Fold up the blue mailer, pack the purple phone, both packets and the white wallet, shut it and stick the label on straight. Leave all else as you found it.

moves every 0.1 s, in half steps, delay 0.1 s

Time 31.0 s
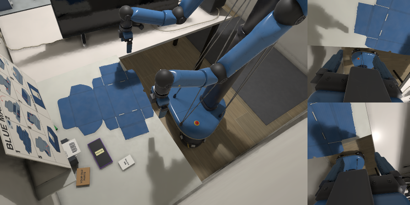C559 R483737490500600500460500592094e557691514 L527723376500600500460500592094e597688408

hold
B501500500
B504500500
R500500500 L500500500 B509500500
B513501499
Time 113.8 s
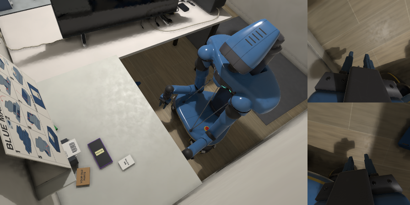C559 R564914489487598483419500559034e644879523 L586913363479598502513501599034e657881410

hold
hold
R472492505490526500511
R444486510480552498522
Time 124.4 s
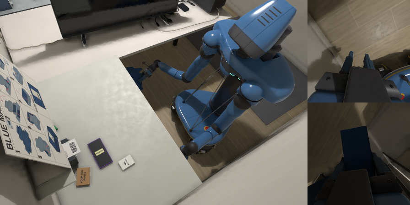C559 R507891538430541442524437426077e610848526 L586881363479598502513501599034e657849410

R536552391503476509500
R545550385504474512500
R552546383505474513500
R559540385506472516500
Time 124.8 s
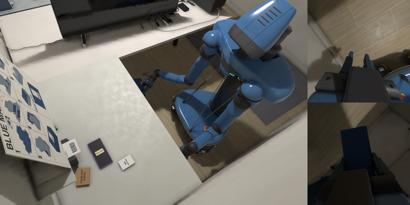C559 R513901517438539432539441430077e616849520 L586881363479598502513501599034e657849410

R565534387508470520500
R568526394509470523500
R569516399507472525500
R569504407507472529500
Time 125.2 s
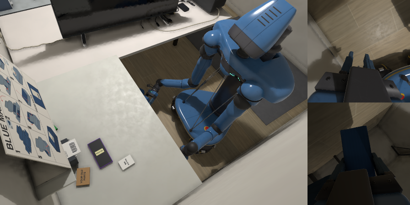C559 R528910489450535421564453438077e624850516 L586881363479598502513501599034e657849410

R565494413506472533500
R559478422506472538500
R553466430504472539500
R545450434502474543500
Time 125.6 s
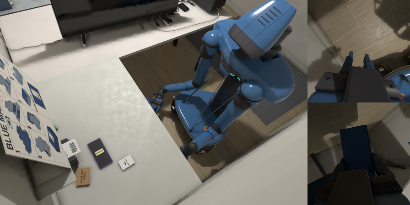C559 R542909470459529414584475452077e633849516 L586881363479598502513501599034e657849410

R539436440500476546500
R534422443498478549500
R527408446495478550500
R525394449491480552500
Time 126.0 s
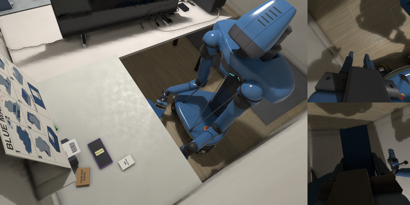C559 R551896456467518407595507468077e640848518 L586881363479598502513501599034e657849410

R525382454488482553500
R528374459486484551500
R528366463485484553500
R532362471484486552500
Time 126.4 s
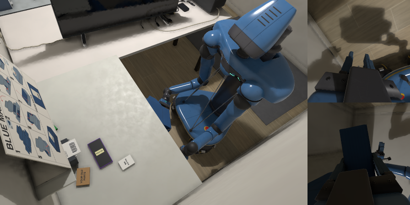C559 R557871445477501403588542479077e644847522 L586881363479598502513501599034e657849410

R536360476480488550500
R540364481480488547500
R542372488481490542500
R542388495482492536500
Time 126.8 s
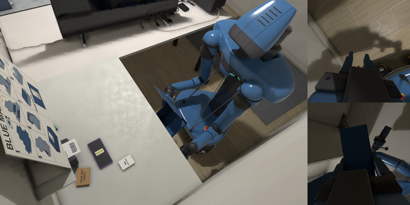C559 R564841440490482402569570480077e645846524 L586881363479598502513501599034e657849410

R537406499485492529500
R524440500490496518500
R510472500494498508500
hold
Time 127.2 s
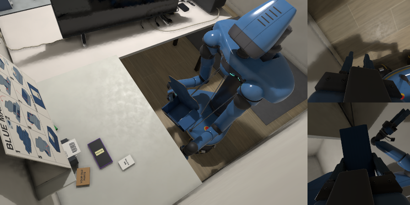C559 R572821439500472404553581476077e646846526 L586881363479598502513501599034e657849410

R500498500
hold
hold
R500498500 L500498500
R500494500e502492501 L500492500e500494500
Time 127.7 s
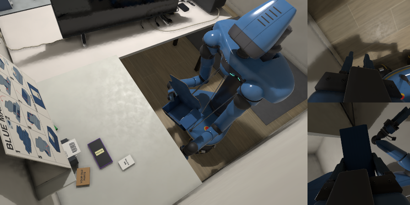C559 R573820439501470404552582475077e646846526 L586881363479598502513501599034e657849410

R500486500e502486501 L500486500e500486500
R500480500e500480500 L500480500e500480500
R500474500e500474500 L500476500e500474500
R500468500e500468500 L500468500e500468500
